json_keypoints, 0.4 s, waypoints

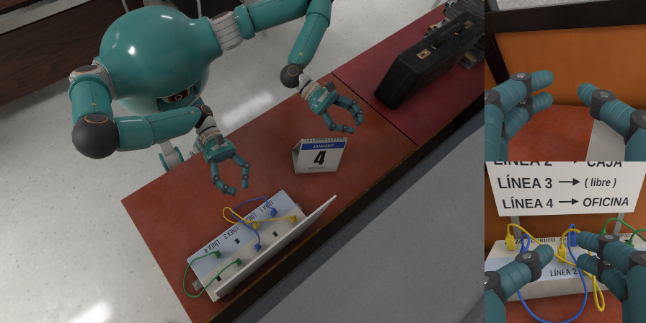R 591 -27 136, 99 -7 -14, -6 -99 8, 20, tips 0 -19 145, 12 18 147, -12 18 146. L 613 357 162, 95 28 -14, 26 -95 -15, 22, tips 0 20 145, 12 -19 146, -12 -19 147. Base. Camera 839 -189 844, -38 27 -89, 54 84 2
{"right": {"points": [472.6, -17.9, 152.1, 592.4, -6.8, 134.1, 589.8, -46.9, 137.2], "thumb": [0.0, -19.2, 145.1], "index": [11.5, 18.0, 146.6], "middle": [-11.5, 18.2, 146.4]}, "left": {"points": [498.7, 324.1, 179.1, 618.1, 337.5, 159.3, 607.5, 377.3, 165.5], "thumb": [0.0, 19.9, 145.2], "index": [11.5, -18.7, 146.4], "middle": [-11.5, -19.0, 146.7]}, "base": [0.0, 0.0, 0.000]}

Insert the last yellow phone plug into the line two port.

{"right": {"points": [444.7, -19.1, 180.6, 564.6, -8.1, 162.4, 561.7, -49.4, 165.7], "thumb": [0.0, -20.0, 145.2], "index": [11.5, 18.8, 146.8], "middle": [-11.5, 18.7, 146.6]}, "left": {"points": [499.3, 323.6, 179.2, 618.7, 336.9, 159.3, 608.0, 376.7, 165.5], "thumb": [0.0, 20.6, 145.3], "index": [11.5, -19.2, 146.5], "middle": [-11.5, -19.7, 146.8]}, "base": [-0.1, -0.1, 0.000]}
